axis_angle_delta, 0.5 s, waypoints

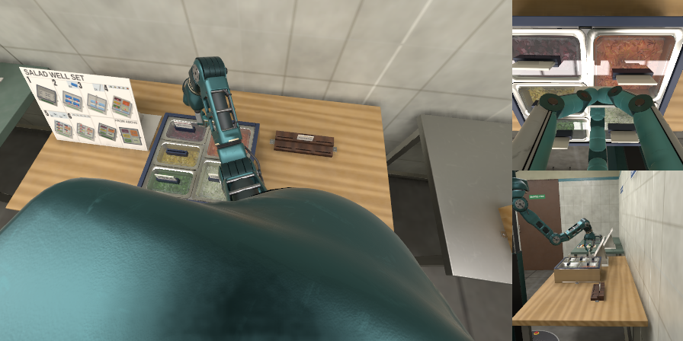R 404 404 229, -4 -1 -100, -15 -99 2, 1, tips 0 -8 152, 6 4 152, -10 6 153. Base. Camera 82 29 846, 35 20 -91, 49 -87 0

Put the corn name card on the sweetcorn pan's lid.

position: -10.1 6.4 -0.8; rotation: -0.17 0.98 -0.04 1.1; gripper: 0.0; thumb: 0.0 0.7 -0.4; index: -1.0 -0.5 -0.6; middle: 1.5 -0.8 -0.8
